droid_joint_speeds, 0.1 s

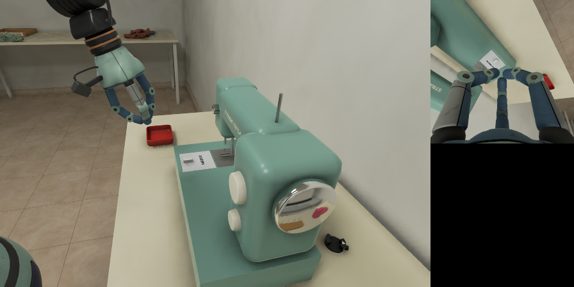R joints -41 -15 128 -29 49 -48, 297 167 213, 32 -5 -95, -23 96 -13, 7, tips 0 -14 144, 9 5 143, -9 5 143. Torso joints 158. Base. Camera 293 -342 447, 27 81 -52, 95 -30 2

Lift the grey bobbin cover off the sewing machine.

[0.10, -0.13, 0.23, 0.07, -0.44, 1.05, 0.85, 0.000, 0.000, 0.000, 0.000, 0.000, 0.000, 0.000, 0.000, 0.000, 0.000, 0.000, 0.000, 0.00]
